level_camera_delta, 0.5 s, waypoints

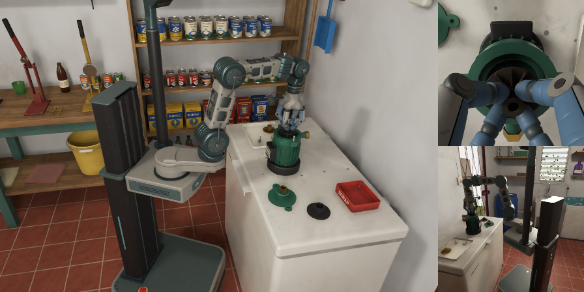R 305 706 1256, -1 100 0, 56 0 83, 17, tips 0 -16 156, 19 0 157, 0 20 157, -16 0 157. Base. Camera 927, 0 54 84, 100 -1 0

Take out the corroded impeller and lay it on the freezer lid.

R531473442504500479485t500516492i470500482m500473483r528500482 B500500500
